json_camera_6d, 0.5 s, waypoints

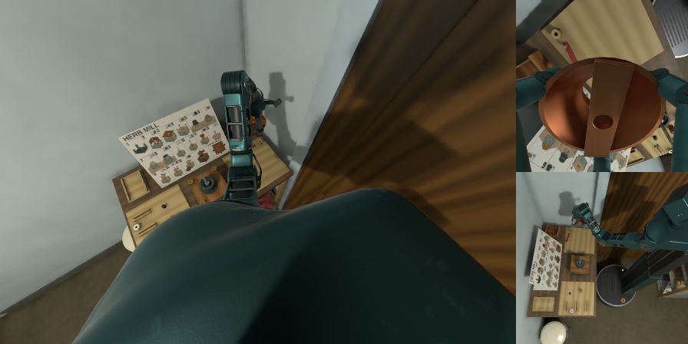R -22 -184 694, 0 45 90, -51 77 -38, 73, tips 0 -50 151, 36 21 150, -36 21 150. Base. Camera 1642, 0 -45 -89
{"arm": {"position": [-0.022, -0.184, 0.694], "rotation": [0.859, 0.456, -0.232, -0.511, 0.770, -0.381], "gripper": 0.073, "thumb": [0.000, -0.050, 0.151], "index": [0.036, 0.021, 0.150], "middle": [-0.036, 0.021, 0.150]}, "base": [0.000, 0.000, 0.000]}

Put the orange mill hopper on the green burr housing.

{"arm": {"position": [-0.168, -0.069, 0.651], "rotation": [1.000, 0.003, -0.007, -0.006, 0.891, -0.454], "gripper": 0.058, "thumb": [0.000, -0.032, 0.149], "index": [0.008, 0.011, 0.143], "middle": [-0.008, 0.011, 0.142]}, "base": [0.000, 0.000, 0.000]}
